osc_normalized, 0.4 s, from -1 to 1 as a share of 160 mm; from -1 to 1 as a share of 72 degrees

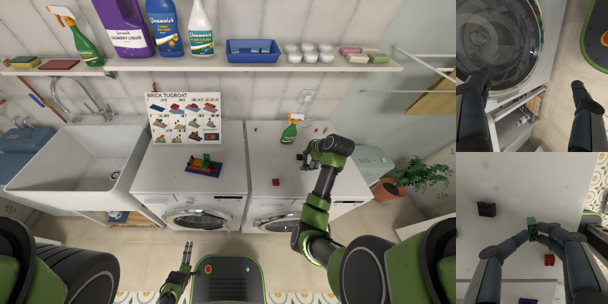R 548 -389 939, 0 0 -100, -100 -8 0, 9, tips 0 -11 144, 12 15 146, -12 15 146. L 202 220 512, 72 0 -69, -69 0 -72, 126, tips 0 75 145, 12 -74 147, -12 -74 147. Base. Head 0 52. Camera 107 0 1595, 62 0 -78, 0 -100 0

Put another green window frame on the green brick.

[-0.001, -0.003, 0.089, 0.000, 0.000, 0.000, 1.00, 0.000, 0.000, 0.000, 0.000, 0.000, 0.000, 0.000, 0.000, 0.000, 0.000, 0.000, 0.000, 0.000, 0.000, 0.000, -1.00, 0.000, 0.000, 0.000, 0.000, 0.000, 0.000, 0.000, 0.000, 0.000, 0.000, 0.000, 0.000, 0.000, 0.000]
